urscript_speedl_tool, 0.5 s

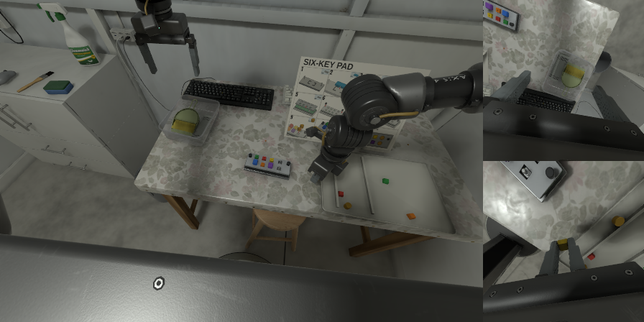R 240 519 289, 0 100 0, 72 0 69, 17. L -181 278 487, 0 100 0, -100 0 10, 110. Base. Camera 603, 0 83 56, 100 0 0

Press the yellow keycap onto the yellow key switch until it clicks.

speedl(in_tool([0.189, -0.040, 0.001, 0.00, 0.00, 1.19]), a=5) # right
rq_move(255) # right
speedl(in_tool([0.000, 0.000, 0.000, 0.00, 0.00, 0.00]), a=5) # left
rq_move(0) # left
set_base([0.000, 0.000, 0.000])
